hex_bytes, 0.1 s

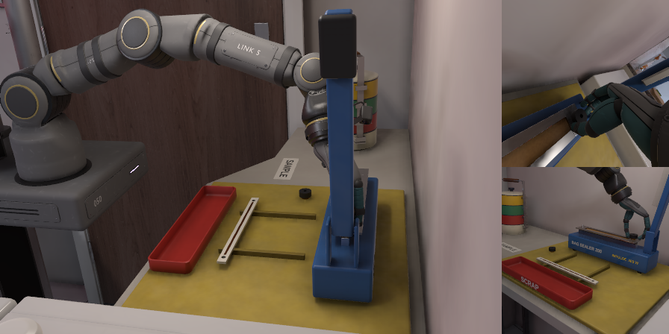R 117 375 679, 0 100 1, 15 1 -99, 28, tips 12 19 105, 18 64 105, 4 57 105. Base. Camera 491, -3 39 92, 100 7 0

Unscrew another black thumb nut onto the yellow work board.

8008008008017FC60FFFF81D9007777F97407BF7FF7AC7DC800800800
